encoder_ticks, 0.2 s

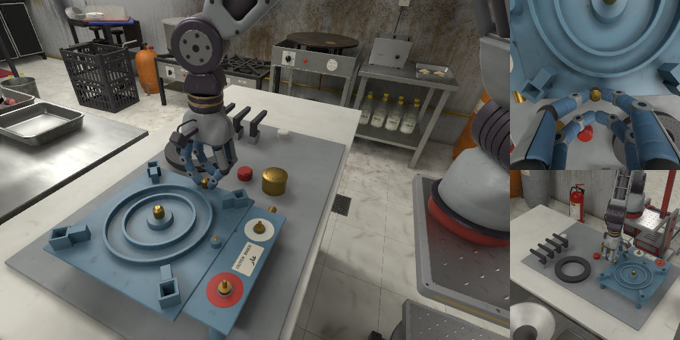R joints -20 31 103 0 46 21, 802 193 78, 0 1 -100, 100 -1 0, 11, tips 18 -13 146, 18 14 146, -18 6 143, -18 -6 144. Torso joints 400. Base. Camera 553 557 417, 31 -74 -59, -91 -41 4
1817,2401,3223,2054,2566,2282,11,18,-13,146,18,14,146,-18,6,143,-18,-6,144,400,0,0,2048

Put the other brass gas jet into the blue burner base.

1816,2383,3215,2054,2592,2278,0,18,-1,141,18,-2,140,-18,-3,140,-18,4,140,400,0,0,2048
